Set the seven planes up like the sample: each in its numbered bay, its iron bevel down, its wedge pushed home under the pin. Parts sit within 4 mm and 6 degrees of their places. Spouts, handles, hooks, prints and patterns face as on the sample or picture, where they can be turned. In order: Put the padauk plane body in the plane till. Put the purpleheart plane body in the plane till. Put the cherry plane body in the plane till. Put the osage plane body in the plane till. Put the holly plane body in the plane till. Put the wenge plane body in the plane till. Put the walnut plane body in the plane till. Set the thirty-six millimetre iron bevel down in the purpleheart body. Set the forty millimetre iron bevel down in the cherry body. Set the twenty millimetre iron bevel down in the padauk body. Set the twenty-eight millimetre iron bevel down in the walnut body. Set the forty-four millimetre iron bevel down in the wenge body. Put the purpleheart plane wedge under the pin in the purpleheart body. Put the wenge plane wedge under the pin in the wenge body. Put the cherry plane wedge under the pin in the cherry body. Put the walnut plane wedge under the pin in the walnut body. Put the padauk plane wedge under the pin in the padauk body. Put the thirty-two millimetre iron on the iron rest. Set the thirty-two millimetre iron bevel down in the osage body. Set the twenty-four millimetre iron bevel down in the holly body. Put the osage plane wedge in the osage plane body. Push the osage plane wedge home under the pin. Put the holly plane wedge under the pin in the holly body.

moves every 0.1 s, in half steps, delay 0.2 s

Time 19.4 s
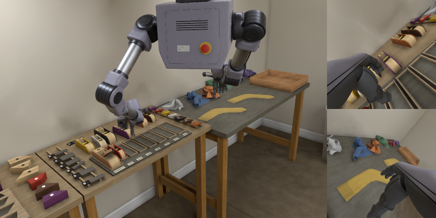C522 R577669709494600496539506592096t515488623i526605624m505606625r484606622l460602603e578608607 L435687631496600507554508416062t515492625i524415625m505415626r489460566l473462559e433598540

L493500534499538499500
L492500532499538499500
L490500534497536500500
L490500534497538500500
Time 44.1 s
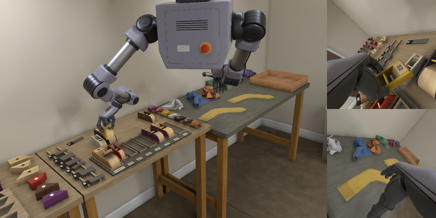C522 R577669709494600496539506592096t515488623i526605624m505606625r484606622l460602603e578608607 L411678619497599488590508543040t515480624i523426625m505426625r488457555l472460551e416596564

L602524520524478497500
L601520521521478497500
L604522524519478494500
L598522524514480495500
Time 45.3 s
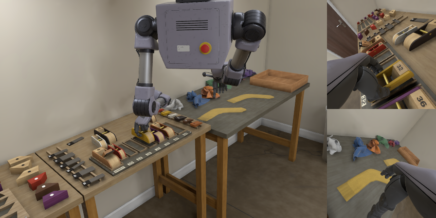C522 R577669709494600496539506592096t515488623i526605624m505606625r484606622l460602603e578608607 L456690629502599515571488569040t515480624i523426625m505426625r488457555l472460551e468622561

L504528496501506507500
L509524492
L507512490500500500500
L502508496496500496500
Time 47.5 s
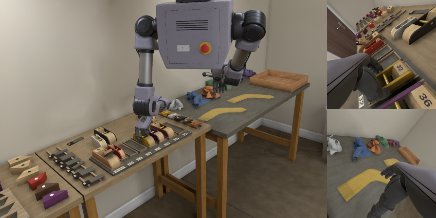C522 R577669709494600496539506592096t515488623i526605624m505606625r484606622l460602603e578608607 L457697628506599509573489568044t515483625i523424626m505425626r488457555l472460551e468623564

Lt501503500i500495500m500495500r500500501
Lt501507500i501493500m500493500r500502505l500501504
Lt500505500i500495500m500495500r500503506
Lt499501500i500499500m500499500r500502507l500501505
L500488500t499498500i500502500m500501500r500500505l500501504
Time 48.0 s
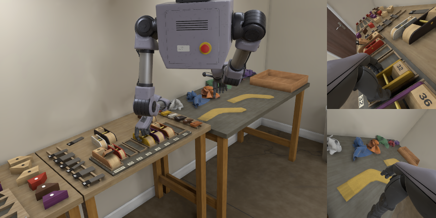C522 R577669709494600496539506592096t515488623i526605624m505606625r484606622l460602603e578608607 L457697628506599509573489568055t516488625i524418626m505418626r488459558l472461553e468623564

L500470500i500503500m500502500r500500504l500501504
L486460502t500496500m500503500l500501503
L460464504499502501500t500499500i500500499m500501500
L432472506497502503500t501486498i500507499m500507498r500500499l500500499
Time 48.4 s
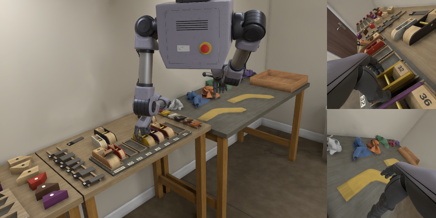C522 R577669709494600496539506592096t515488623i526605624m505606625r484606622l460602603e578608607 L457694628506599509573489568053t515487625i524419626m505419626r489460565l473462558e468623563

L410482509496504501500t500499500i500502500m500502500r500500501l500501500
L400488510496504501500t500495499i500503500m500503499l500501500
L398492510496504504500t500504501i500499501m500499501r500500501l500500501
L396494511496504504500
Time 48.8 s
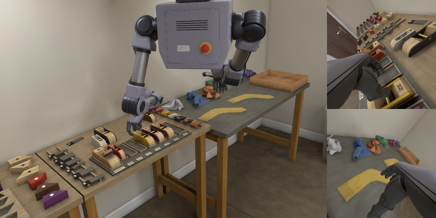C522 R577669709494600496539506592096t515488623i526605624m505606625r484606622l460602603e578608607 L441688630505600507574492566042t515480624i523424625m505424625r489460566l473463559e446618565

L398496510496504501500
L398496510497504503500t500501500
L396498508496504504500
L398500510496504504500
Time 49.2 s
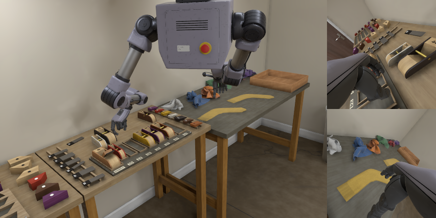C522 R577669709494600496539506592096t515488623i526605624m505606625r484606622l460602603e578608607 L418687632503600504576495564045t515483625i523423626m505423626r489460566l473462560e426607571

L398502510497504503500
L412504507497502503500
L435504506497502503500
L463504504
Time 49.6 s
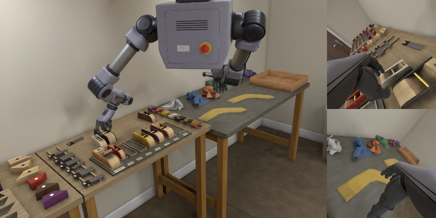C522 R577669709494600496539506592096t515488623i526605624m505606625r484606622l460602603e578608607 L398687634501600501578498562045t515483625i523423626m505423626r489460566l473462560e417600577

hold
hold
hold
hold
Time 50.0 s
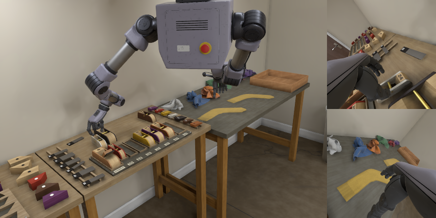C522 R577669709494600496539506592096t515488623i526605624m505606625r484606622l460602603e578608607 L388688635500600499579500562045t515483625i523423626m505423626r489460566l473462560e414598580

L506520492
L511538485501502501500
L512544486
L504538496
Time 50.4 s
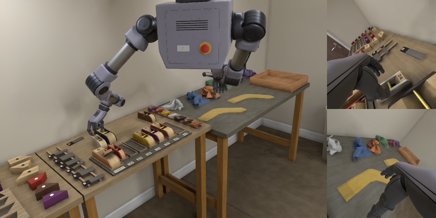C522 R577669710494600496539506592096t515488623i526605624m505606625r484606622l460602603e578608607 L389691634500600500579500562045t515483625i523423626m505423626r489460566l473462560e418601579

L500534500
L500530500
L500516500
L500504500
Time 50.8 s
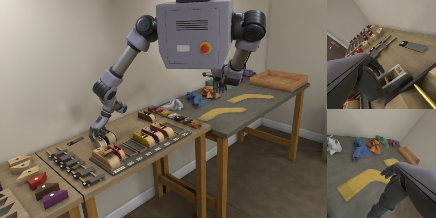C522 R577669709494600496539506592096t515488623i526605624m505606625r484606622l460602603e578608607 L390699632500600500579500561045t515483625i523423626m505423626r489460566l473462560e424607580

hold
Lt500498500i500503500m500502500
Lt500495500i499507500m500505500
Lt500495500m500506500
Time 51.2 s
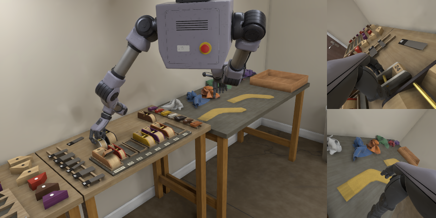C522 R577669709494600496539506592096t515488623i526605624m505606625r484606622l460602603e578608607 L390700633500600500579500561045t515483624i523423626m505423626r489460566l473462560e425608580

Lt500495500i499507500m500506500
Lt500501500i500501499m500506500
Lt501490498i499507498m500505498l500500499
Lt503468490i499517495m500513494r500500497l500500498
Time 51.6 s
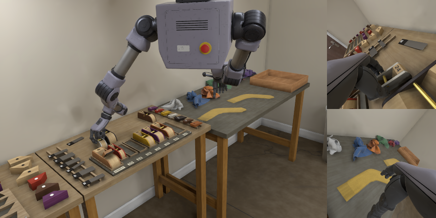C522 R577669709494600496539506592096t515488623i526605624m505606625r484606622l460602603e578608607 L390700632499600500579500561036t515480625i523429626m505429626r489460566l473462560e425608580

Lt505451478i498525492m500521490l500500497
Lt506448473i498528490m500524489r500500497
Lt507448473i498529489m500525489r500500497l500500498
Li498530489m500526488r500500497l500500498
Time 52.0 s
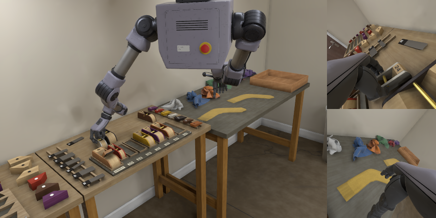C522 R577669709494600496539506592096t515488623i526605624m505606625r484606622l460602603e578608607 L390700633500600500579500561032t514477624i522431625m505431625r489460564l473462557e425608580

Lt509449473r500500497l500500498
Lr500500497l500500498
L500496500
L497478500499502501500t510449472r500499498l500499498
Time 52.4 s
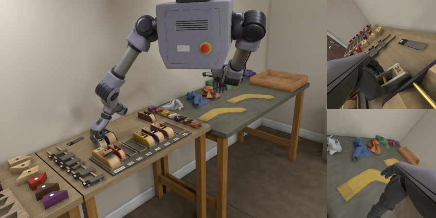C522 R577669709494600496539506592096t515488623i526605624m505606625r484606622l460602603e578608607 L390700633499600500579500561031t512477624i522431626m505430625r489460559l473462555e425608580

L496456498497506503500
L496436496493516510500
L502422493491524517500r500499499l500499498
L525416486492528518500
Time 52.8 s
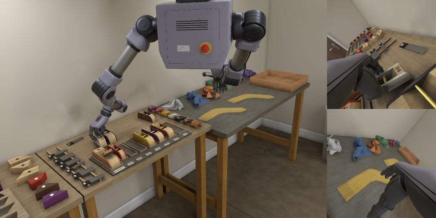C522 R577669709494600496539506592096t515488623i526605624m505606625r484606622l460602603e578608607 L389693632497600499581503558031t513476624i522431626m505430625r488459558l473462553e421605578

L545418475495528515500
L564428466501522513500t510449473i498530488r500499499l500499499
L578438458508514509500
L587452450515502505500
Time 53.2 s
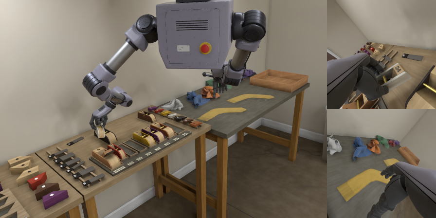C522 R577669709494600496539506592096t515488623i526605624m505606625r484606622l460602603e578608607 L398674627483598497591517539031t514476624i522431626m505430625r488458557l472460551e414594567

L586468446520490501500
L579490447521480497500
L573514449520470492500
L565546459513468491500
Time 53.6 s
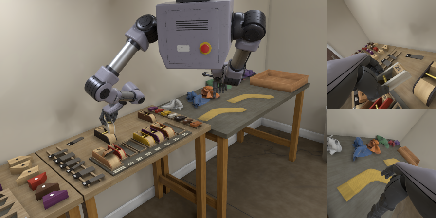C522 R577669709494600496539506592096t515488623i526605624m505606625r484606622l460602603e578608607 L416666616481598510588512545031t515477624i522430626m505431625r488457556l472460551e425597549

L557570470506470489500
L546586477498472486500
L529584484492480486500
L519566491492486488500
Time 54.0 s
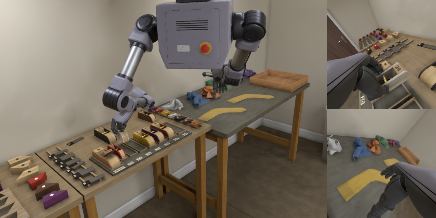C522 R577669709494600496539506592096t515488623i526605624m505606625r484606622l460602603e578608607 L428678609486598512577503563031t515477624i522430626m505431625r488457556l472460551e440605544

L510540493493492493500
L501516499
L500504500
hold
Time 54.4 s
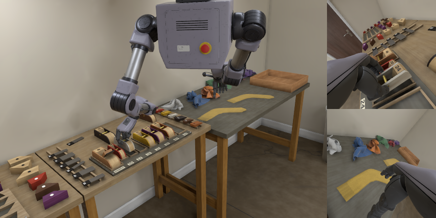C522 R577669709494600496539506592096t515488623i526605624m505606625r484606622l460602603e578608607 L431691607492600506571502570031t515477624i522430626m505431625r488457556l472460551e446611548

hold
L501512499500502500500
L503524497501506499500
L507522493500504497500
L507512490
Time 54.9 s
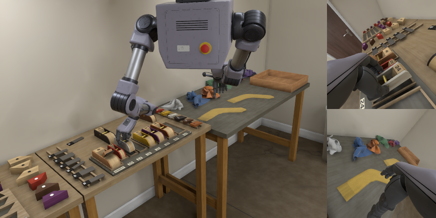C522 R577669709494600496539506592096t515488623i526605624m505606625r484606622l460602603e578608607 L432693607492600506572501569031t515477624i522430626m505431625r488457556l472460551e448612548

L503508497496500496500
L499510501492500494500
L496512504490500493500
L496510504492500491500
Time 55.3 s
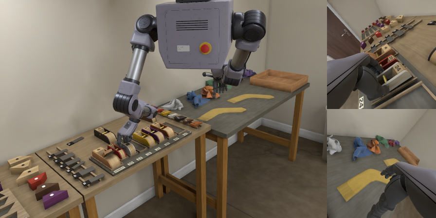C522 R577669709494600496539506592096t515488623i526605624m505606625r484606622l460602603e578608607 L433696606495600504573501568031t516477624i522431626m505431625r488457556l472460551e448613549

hold
hold
hold
Lt504471490i499516495m500513495
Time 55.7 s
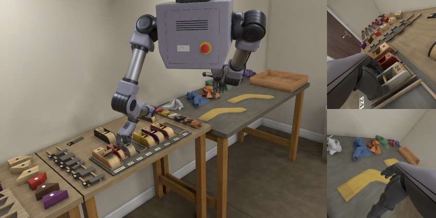C522 R577669709494600496539506592096t515488623i526605624m505606625r484606622l460602603e578608607 L432697607499600499573501568031t515477624i522431626m505431625r488457556l472460551e447613552

Lt499500500i500501500m500501500
Lt500501500i500499500m500499500
hold
Lt501499500i500499500m500498500
Li500499500
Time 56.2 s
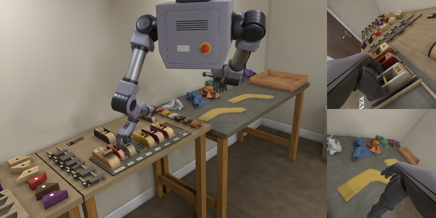C522 R577669709494600496539506592096t515488623i526605624m505606625r484606622l460602603e578608607 L432697607499600499573501568036t515480625i523429626m505430625r488457556l472460551e447613552

L499502499t501503499i500495500m500494500
Lt500505499i501494500m500490500r500502505l500501504
Lt500504500i500496500m500489500r500503506l501503505
Lt499500500i500500499m500492499r500502507l501502506
L500488500r500500505l500501505
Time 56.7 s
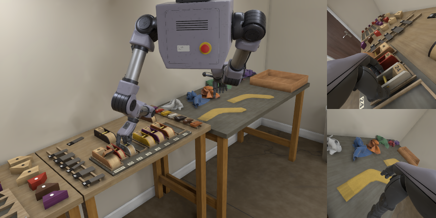C522 R577669709494600496539506592096t515488623i526605624m505606625r484606622l460602603e578608607 L432697606499600499573501568045t515484624i523424626m505423625r488459559l472461553e447613552

L500468500t500497500m500497500r500500504
L499464501496506496500m500502501l500500502
L500478506492514488500m500504501
L498488507488522481500m500505500
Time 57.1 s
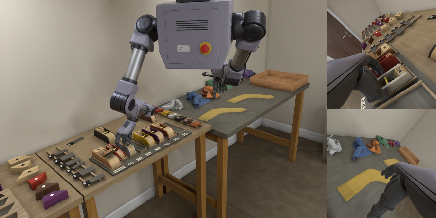C522 R577669709494600496539506592096t515488623i526605624m505606625r484606622l460602603e578608607 L432694606499600499573501568047t515483624i523425625m505418624r489460565l473462558e445612551

L498490507485526478500m500504500
L498492507485526478500m500503500
L500494506487526477500
L501494504487526477500
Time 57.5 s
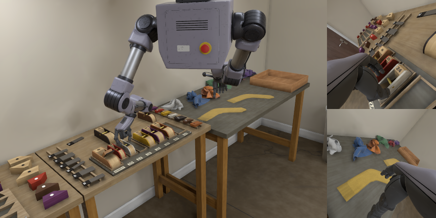C522 R577669709494600496539506592096t515488623i526605624m505606625r484606622l460602603e578608607 L432690607513598488584496555043t515482624i523425625m505423625r489460566l473462559e437609553

L503492503487528477500
L503492500487528477500t500504500i500496500m500496500
L501494499487526477500t500508500i501492500m500493500
L503494500487526477500t500511500i501489500m500490500
